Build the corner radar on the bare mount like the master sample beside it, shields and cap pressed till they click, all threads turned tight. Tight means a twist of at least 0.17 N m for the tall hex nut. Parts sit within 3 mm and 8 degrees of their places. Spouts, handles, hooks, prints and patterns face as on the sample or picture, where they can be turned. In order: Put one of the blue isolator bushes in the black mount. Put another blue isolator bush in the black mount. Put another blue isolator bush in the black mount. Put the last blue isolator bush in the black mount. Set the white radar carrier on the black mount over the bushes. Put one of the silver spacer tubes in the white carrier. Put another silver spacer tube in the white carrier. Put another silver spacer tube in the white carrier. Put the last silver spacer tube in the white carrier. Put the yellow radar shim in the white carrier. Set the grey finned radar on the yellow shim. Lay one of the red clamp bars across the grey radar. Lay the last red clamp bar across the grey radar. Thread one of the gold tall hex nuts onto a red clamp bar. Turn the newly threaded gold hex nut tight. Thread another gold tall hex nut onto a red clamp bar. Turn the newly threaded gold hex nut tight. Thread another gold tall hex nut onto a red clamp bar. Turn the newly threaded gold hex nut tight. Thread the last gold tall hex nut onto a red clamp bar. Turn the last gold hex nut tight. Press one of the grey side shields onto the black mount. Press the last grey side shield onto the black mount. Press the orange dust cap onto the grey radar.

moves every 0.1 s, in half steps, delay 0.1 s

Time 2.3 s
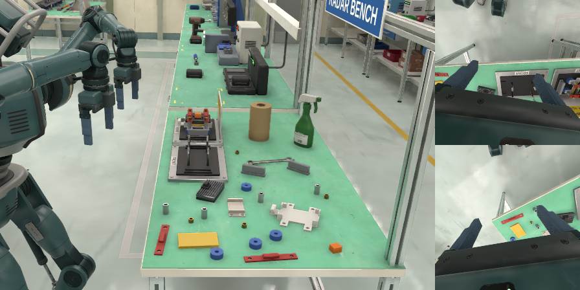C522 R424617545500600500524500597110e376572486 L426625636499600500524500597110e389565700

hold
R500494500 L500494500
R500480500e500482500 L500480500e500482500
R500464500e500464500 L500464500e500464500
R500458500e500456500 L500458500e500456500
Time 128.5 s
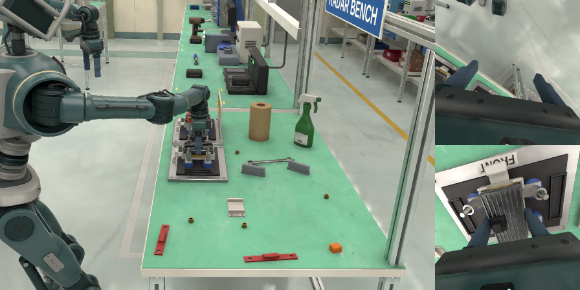C522 R486675657499600500495500600064e458611587 L383615694499600499447500585110e310555712

hold
R500502500500500500514
hold
hold
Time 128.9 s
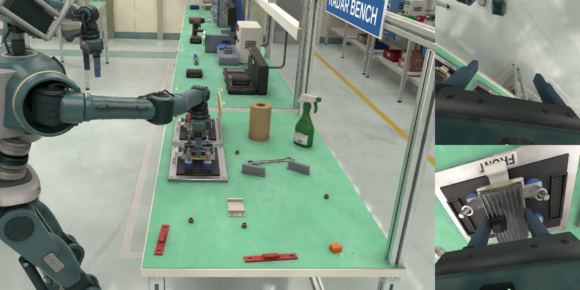C522 R486676657500600500495500600072e458612587 L383615694499600500447500585110e310555712

hold
R500498500
R500486500
R500468500
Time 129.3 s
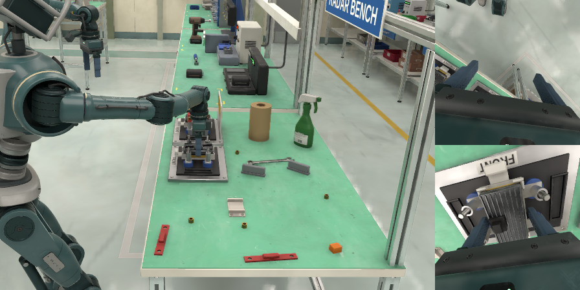C522 R486676657500600500495500600078e459611587 L383615694499600499447500585110e310555712

R499446498
R499432492
R496436471500510500500
R492456449500522500500
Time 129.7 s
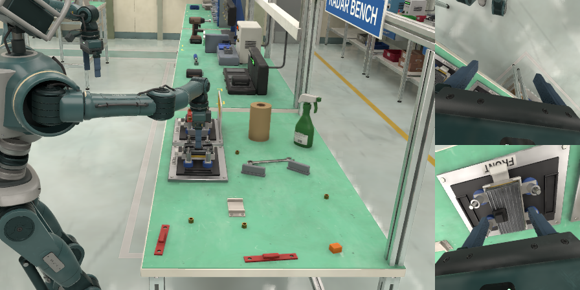C522 R486664656500600500496500600078e461605583 L383615694499600499447500585110e310555712

R489482424500530500500
R485502410500534500500
R481512396499538503500e517496387
R480514388499542503500e509498384
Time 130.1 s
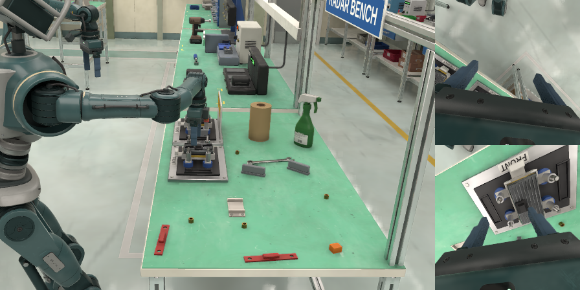C522 R484661639500600500518499598078e466604562 L383615694499600499447500585110e310555712

R481516386500544500500
R480516388500542500500
R479516386498542501500
R481514390499542503500
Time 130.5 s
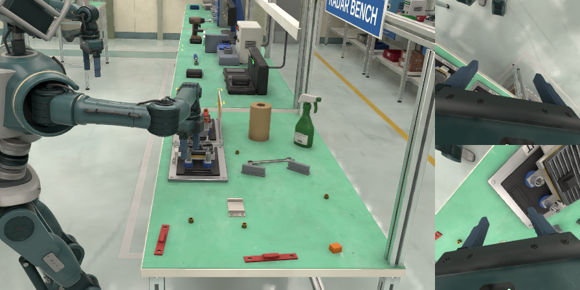C522 R480664615500600501548499588078e464605537 L383615694499600499447500585110e310555712

R482516387499544503500
R482516387498544501500
R481516386498542501500
R481514390500540500500
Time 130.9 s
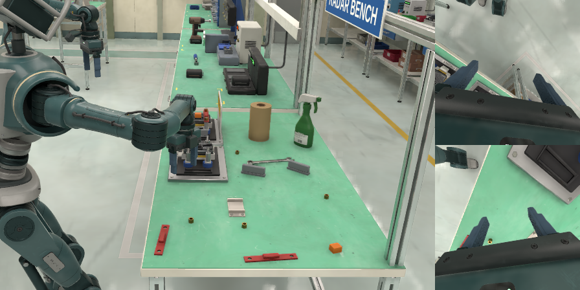C522 R476667591500600500573500568078e455605515 L383615694499600499447500585110e310555712

R480514388500542500500
R482514387500542500500
R483514389498542501500
R481514390498542501500
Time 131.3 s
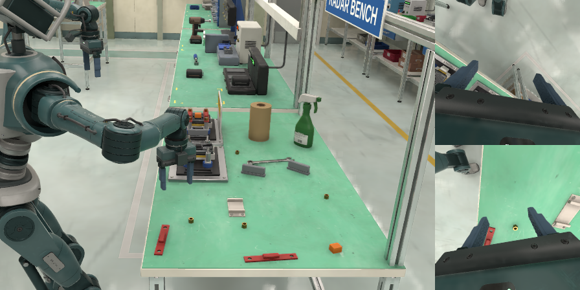C522 R472670567500600501590499543078e440603496 L383615694499600499447500585110e310555712

R481514390500542500500
R483514389500542500500
R483512396501540502500e415486453
R484512406499536503500
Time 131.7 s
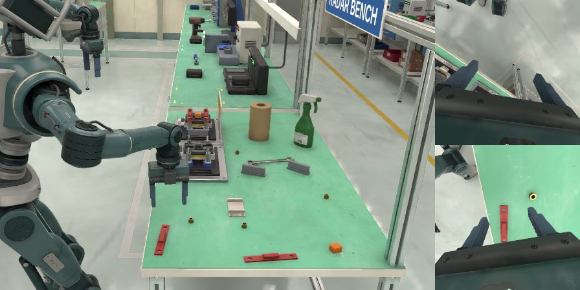C522 R469673543500600500599500513078e421599484 L383615694499600499447500585110e310555712

R489508432498526501500
R494506459498516501500
R498502481500508500500
hold
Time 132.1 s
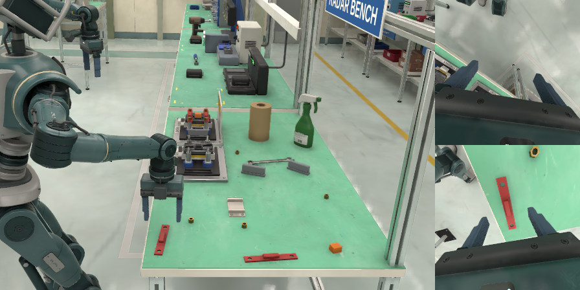C522 R467674530499600500600501496078e413597481 L383615694500600499447500585110e310555712

hold
hold
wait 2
R500502500
hold
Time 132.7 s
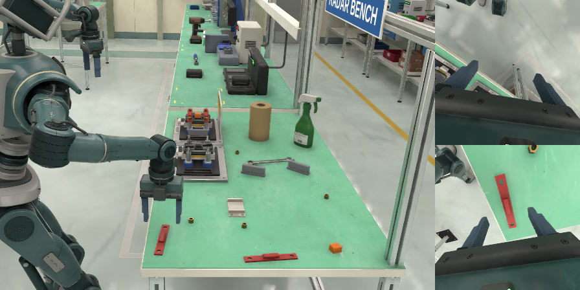C522 R467674530500600500600500495078e413597481 L383615694499600500447500585110e310555712

hold
hold
R500508500500500500460
R500516500500500500460
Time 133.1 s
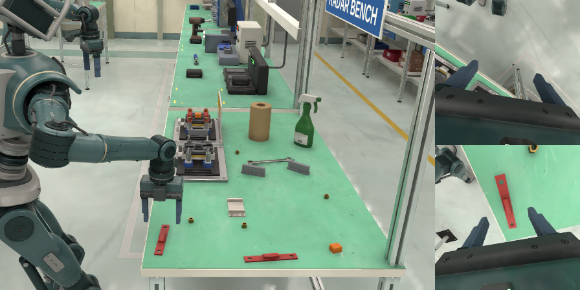C522 R467675530500600500600500495071e413597481 L383615694499600500447500585110e310555712

R500522500500500500460
R500526500500500500464
R499528498
R500526500
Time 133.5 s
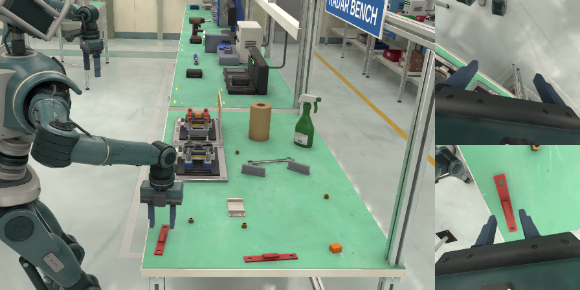C522 R466681530499600500600501495035e415598482 L383615694499600500447500585110e310555712

R500526500
R500528500
R500528500
R500524500
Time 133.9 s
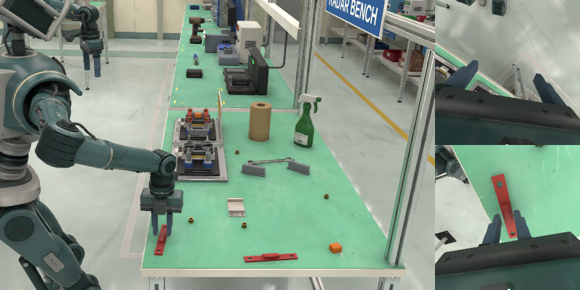C522 R466686530499600500600501496026e418598483 L383615694499600500447500585110e310555712

R500514500
R500504500
hold
hold
R500500500500500500474
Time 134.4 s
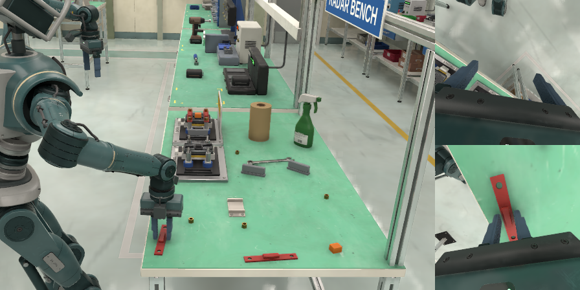C522 R466688530499600500600501496026e418598483 L383615694499600499447500585110e310555712

hold
hold
hold
hold
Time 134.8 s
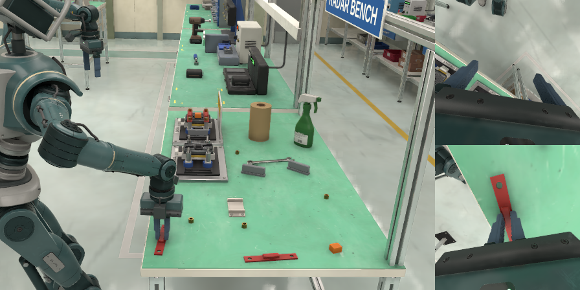C522 R466688530499600500600501496013e418598483 L383615694499600499447500585110e310555712

hold
R500492500
R500482500
R500464504
R499446512500498500500
R498442529e494508496
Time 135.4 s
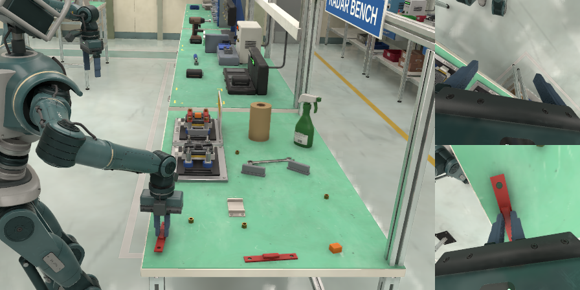C522 R466683531500600500600500496013e416597482 L383615694499600500447500585110e310555712

R496456550500498500500
R496472574
R493482591500498500500
R493486600500498500500
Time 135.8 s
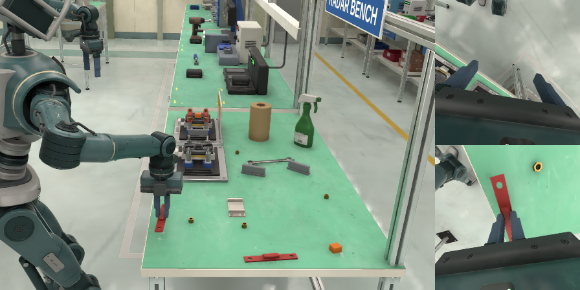C522 R466674543500600500600500497013e423600485 L383615694499600500447500585110e310555712

R493488604500498500500
R492488607500498500500
R492488607500498500500
R493488604500498500500
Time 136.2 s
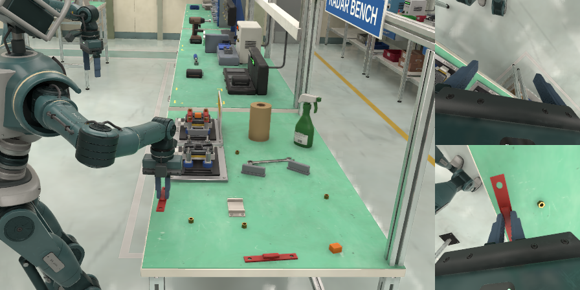C522 R464672566500600500600500499013e441603497 L383615694499600500447500585110e310555712

R493488604500498500500
R494488604e568508588
R493488606502498499500e563500595
R493486606
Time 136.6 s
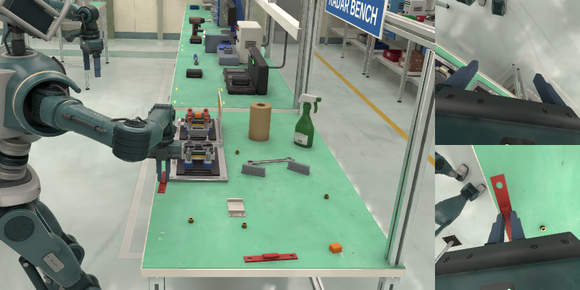C522 R462669588500600499600500500013e456605516 L383615694499600500447500585110e310555712

R493486604500498500500
R493488606500496500500
R493488606
R493488606
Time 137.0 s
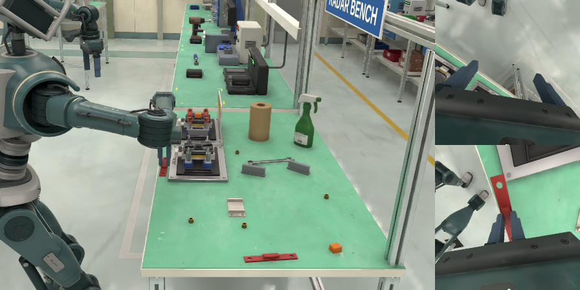C522 R460667611500600499600500502013e464606538 L383615694499600500447500585110e310555712

R493486606502498499500
R493486606
R493488606500498500500
R494488602
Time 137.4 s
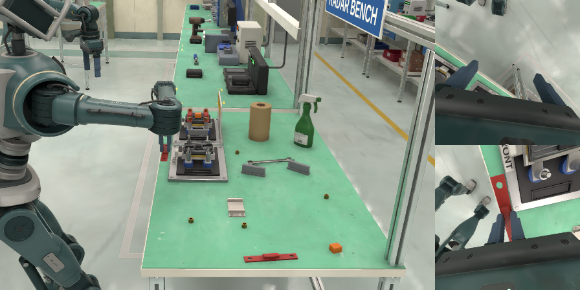C522 R458664634500600499600500503013e466606561 L383615694499600500447500585110e310555712

R495488595502498499500
R495490575
R496494550502498499500
R499496527
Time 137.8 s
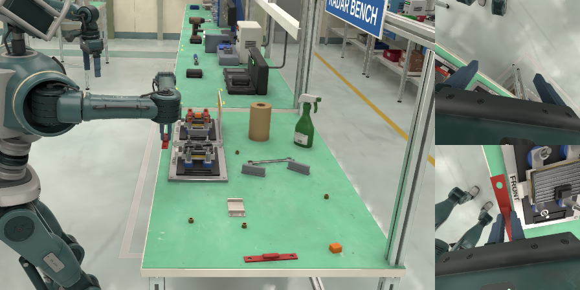C522 R457662652500600499600500504013e463606577 L383615695499600500447500585110e310555712

hold
hold
hold
R500500500
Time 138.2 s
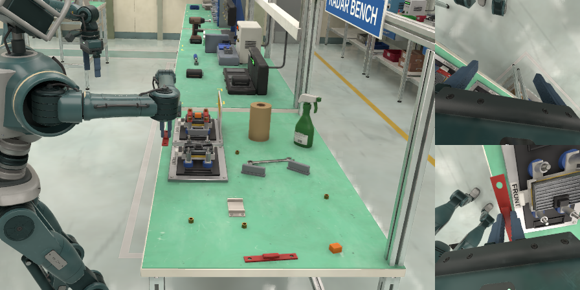C522 R457661654500600500600500505013e462606578 L383615694499600500447500585110e310555712

B502500500
B509496500
B523490500
B535484499
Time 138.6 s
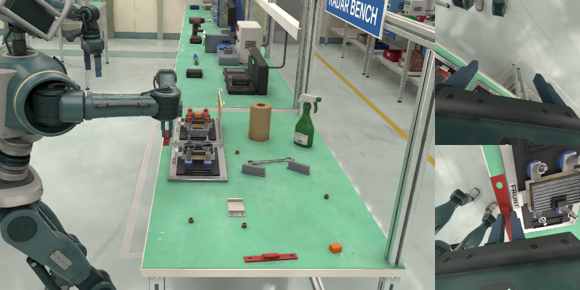C522 R460661655500600500600500505013e467606579 L386615695500600500447500585110e314555712

B541481499
B537483499
B525489500
hold
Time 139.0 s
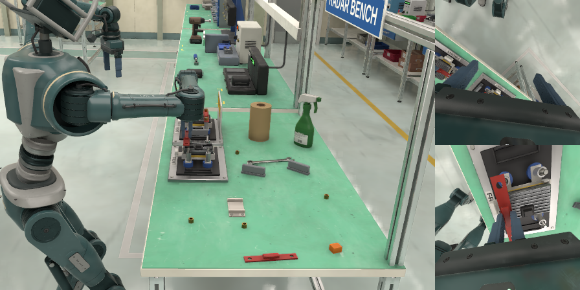C522 R478662657499600500600501504013e483606581 L405615697499600499447500585110e331555715

hold
hold
hold
hold
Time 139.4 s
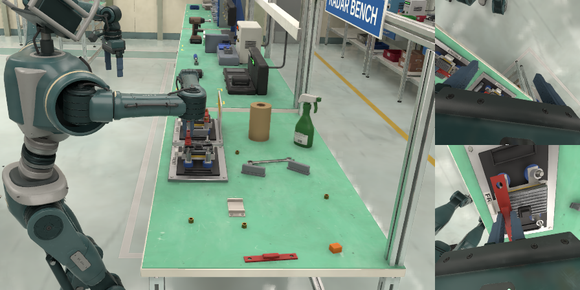C522 R477661657500600500600500504013e483606581 L403615697499600500447500585110e331555715

hold
hold
R500508500
R502518499502500499500
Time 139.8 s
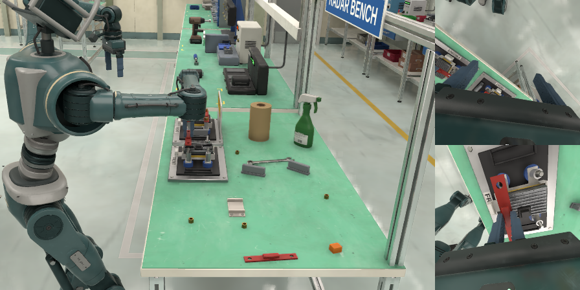C522 R477662657500600500600500504013e483606581 L403615697499600500447500585110e331555715

R502522499
R502518499
R500512500
hold
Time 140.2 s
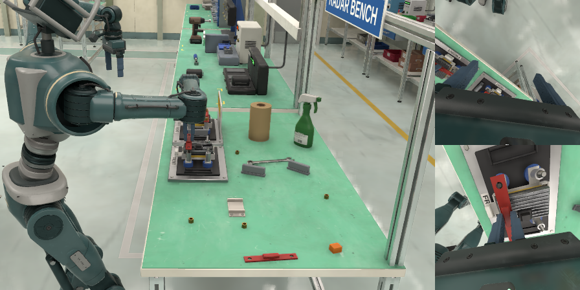C522 R478666657500600500600500504013e483608580 L404615697499600499447500585110e331555715

hold
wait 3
R497498499
hold
hold
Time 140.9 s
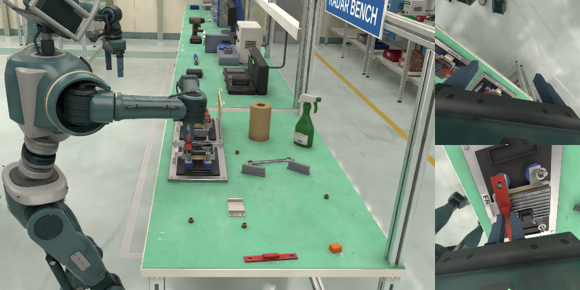C522 R477666656500600500600500504013e483608580 L404615697499600499447500585110e331555715

hold
R497508499
R497516499
R497518499
R497516499
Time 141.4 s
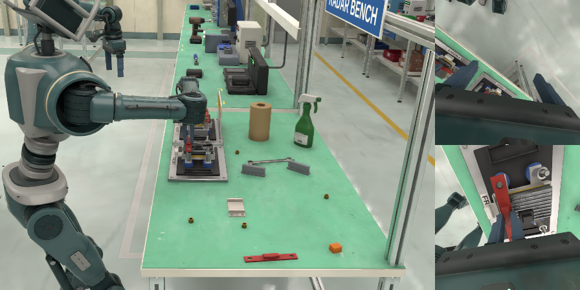C522 R477668656500600500600500504013e483609580 L404615697499600500447500585110e331555715

hold
hold
hold
R498502501500500500510
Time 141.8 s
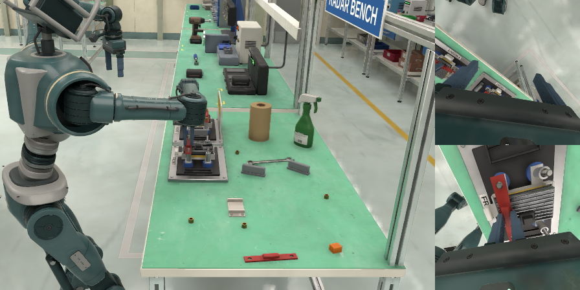C522 R477669656501600501600499504013e483609580 L404615697499600500447500585110e331555715

hold
hold
hold
R500492500
R500478500
